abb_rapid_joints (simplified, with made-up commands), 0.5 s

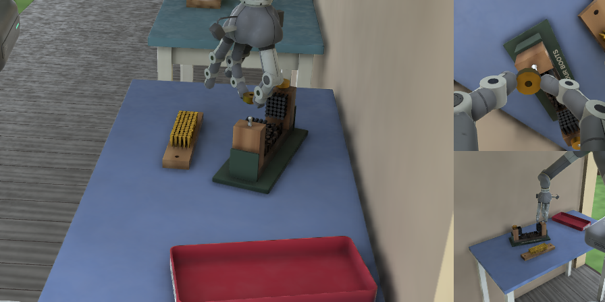R joints 29 40 34 101 -44 57 -118, 617 -31 202, 0 0 -100, -51 86 0, 25, tips 0 -26 175, 30 95 177, 0 22 177, -30 108 170. Torso joints 851. Camera 414 -1291 729, 11 88 -46, 99 -11 4
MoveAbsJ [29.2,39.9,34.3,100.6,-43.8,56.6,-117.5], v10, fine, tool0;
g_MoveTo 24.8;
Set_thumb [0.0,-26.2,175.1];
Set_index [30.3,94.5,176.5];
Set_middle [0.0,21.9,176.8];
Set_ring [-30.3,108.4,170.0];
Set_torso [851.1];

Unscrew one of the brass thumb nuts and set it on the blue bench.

MoveAbsJ [25.5,39.3,23.8,101.5,-35.0,50.8,-78.7], v100, fine, tool0;
g_MoveTo 9.9;
Set_thumb [0.0,-13.8,171.0];
Set_index [30.3,94.1,176.7];
Set_middle [0.0,3.6,169.8];
Set_ring [-30.3,109.1,169.4];
